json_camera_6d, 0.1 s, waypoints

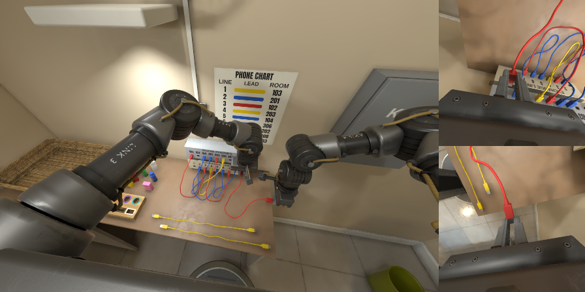R 232 225 601, 0 70 72, 17 -71 69, 10. L 109 132 712, 3 53 85, -99 -10 10, 14. Base. Camera 1570, 0 -70 -71
{"right": {"position": [0.232, 0.225, 0.601], "rotation": [-0.986, -0.120, 0.119, 0.169, -0.707, 0.687], "gripper": 0.010}, "left": {"position": [0.109, 0.132, 0.712], "rotation": [-0.135, 0.845, -0.518, -0.990, -0.098, 0.098], "gripper": 0.014}, "base": [0.000, 0.000, 0.000]}

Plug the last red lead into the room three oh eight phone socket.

{"right": {"position": [0.232, 0.222, 0.600], "rotation": [-0.985, -0.118, 0.124, 0.171, -0.707, 0.686], "gripper": 0.000}, "left": {"position": [0.121, 0.115, 0.748], "rotation": [-0.157, 0.844, -0.513, -0.987, -0.110, 0.120], "gripper": 0.000}, "base": [0.000, 0.000, 0.000]}
